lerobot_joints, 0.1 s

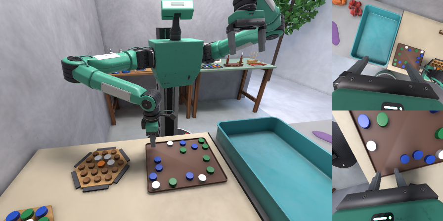R joints 97 54 -108 109 -90 77 -21, 551 -288 846, 0 0 -100, 96 -27 0, 39. L joints 117 22 -81 87 93 -101 63, 620 59 1231, 39 1 -92, -4 -100 -3, 110. Torso joints 559. Base. Camera 1081 -391 1313, -83 26 -50, 30 95 -1
{"right_j1.pos": 96.8, "right_j2.pos": 54.3, "right_j3.pos": -108.2, "right_j4.pos": 108.6, "right_j5.pos": -90.4, "right_j6.pos": 76.9, "right_j7.pos": -20.8, "right_grip.pos": 36, "left_j1.pos": 116.9, "left_j2.pos": 21.7, "left_j3.pos": -80.8, "left_j4.pos": 86.5, "left_j5.pos": 92.9, "left_j6.pos": -101.4, "left_j7.pos": 62.9, "left_grip.pos": 100, "t1.pos": 559.1, "forward.pos": 0.0, "left.pos": 0.0, "turn_left.pos": 0.0}

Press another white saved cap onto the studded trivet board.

{"right_j1.pos": 95.3, "right_j2.pos": 48.9, "right_j3.pos": -107.1, "right_j4.pos": 109.6, "right_j5.pos": -90.7, "right_j6.pos": 76.7, "right_j7.pos": -18.3, "right_grip.pos": 36, "left_j1.pos": 116.9, "left_j2.pos": 21.7, "left_j3.pos": -80.8, "left_j4.pos": 86.5, "left_j5.pos": 92.9, "left_j6.pos": -101.4, "left_j7.pos": 62.9, "left_grip.pos": 100, "t1.pos": 558.9, "forward.pos": -0.1, "left.pos": 0.0, "turn_left.pos": 0.0}
